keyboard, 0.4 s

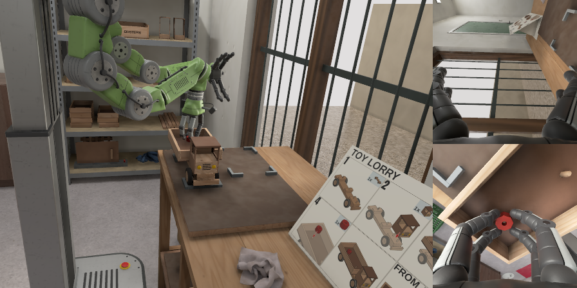R -66 451 1216, -6 100 -3, -38 -5 -92, 15, tips 19 -15 147, 18 17 147, -18 16 147, -18 -13 146. L 73 255 1437, 57 0 -82, 0 100 0, 126, tips 18 97 130, 18 -97 132, -18 -98 131, -18 98 132. Base. Camera 1364, 3 36 93, 100 -8 0

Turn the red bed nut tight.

R> d1 f2 w1 e7 x15 thumb 0 7 -1 index 0 -3 -1 middle 0 -6 0 ring 0 6 0
